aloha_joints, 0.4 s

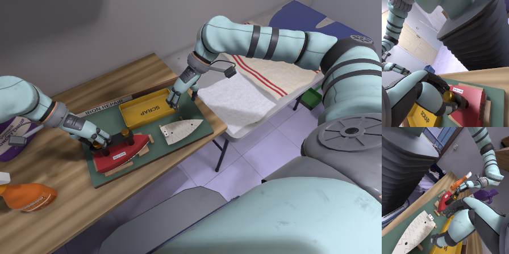R joints 47 70 -48 111 127 -76 -31, 396 -200 179, 0 -1 -100, -7 100 -1, 51, tips 13 8 104, 18 71 105, 4 71 105. L joints 79 48 -87 92 143 -69 -60, 411 78 137, -1 0 -100, 55 84 0, 30, tips 13 -18 104, 18 -61 106, 3 -61 105. Torso joints 306. Base. Camera 88 -35 620, 43 -27 -86, -49 -87 3
[1.374, 0.838, -1.514, 1.613, 2.495, -1.196, -1.054, 0.37, 0.013, -0.018, 0.104, 0.018, -0.061, 0.106, 0.003, -0.061, 0.105, 0.829, 1.213, -0.836, 1.940, 2.220, -1.320, -0.543, 0.63, 0.013, 0.008, 0.104, 0.018, 0.071, 0.105, 0.004, 0.071, 0.105, 0.306, 0.000, 0.000, 0.000]

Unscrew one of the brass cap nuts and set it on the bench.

[1.447, 0.572, -1.527, 1.321, 2.741, -1.896, -1.470, 0.38, 0.013, -0.017, 0.105, 0.018, -0.061, 0.106, 0.003, -0.061, 0.105, 0.826, 1.213, -0.836, 1.941, 2.218, -1.318, -0.545, 0.63, 0.012, 0.008, 0.104, 0.018, 0.071, 0.105, 0.004, 0.071, 0.105, 0.307, 0.000, 0.000, 0.000]
